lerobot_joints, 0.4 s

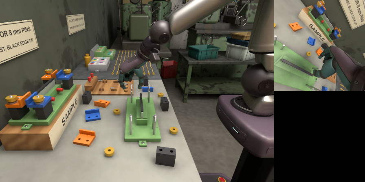R joints 16 10 8 114 -25 22 11, 507 -87 126, -7 -22 -97, 100 -6 -6, 30, tips 15 14 125, 15 76 126, 6 44 74, -10 40 66, -21 39 60. Torso joints 624. Base. Camera 502 531 408, -3 -90 -44, -100 2 1
{"j1.pos": 15.6, "j2.pos": 10.1, "j3.pos": 8.2, "j4.pos": 114.2, "j5.pos": -24.8, "j6.pos": 22.5, "j7.pos": 10.9, "grip.pos": 32, "thumb_x.pos": 14.9, "thumb_y.pos": 14.4, "thumb_z.pos": 124.7, "index_x.pos": 14.9, "index_y.pos": 76.0, "index_z.pos": 125.6, "middle_x.pos": 6.0, "middle_y.pos": 43.8, "middle_z.pos": 73.9, "ring_x.pos": -9.7, "ring_y.pos": 40.3, "ring_z.pos": 65.8, "little_x.pos": -21.4, "little_y.pos": 39.2, "little_z.pos": 59.5, "t1.pos": 624.4, "forward.pos": 0.0, "left.pos": 0.0, "turn_left.pos": 0.0}

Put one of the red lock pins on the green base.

{"j1.pos": 2.7, "j2.pos": 26.6, "j3.pos": -4.0, "j4.pos": 94.7, "j5.pos": -52.2, "j6.pos": 36.5, "j7.pos": 29.0, "grip.pos": 20, "thumb_x.pos": 15.3, "thumb_y.pos": 23.3, "thumb_z.pos": 123.2, "index_x.pos": 15.5, "index_y.pos": 62.7, "index_z.pos": 123.7, "middle_x.pos": 6.0, "middle_y.pos": 43.8, "middle_z.pos": 72.8, "ring_x.pos": -9.7, "ring_y.pos": 40.3, "ring_z.pos": 64.9, "little_x.pos": -20.9, "little_y.pos": 39.2, "little_z.pos": 59.1, "t1.pos": 624.4, "forward.pos": -0.1, "left.pos": 0.0, "turn_left.pos": 0.0}
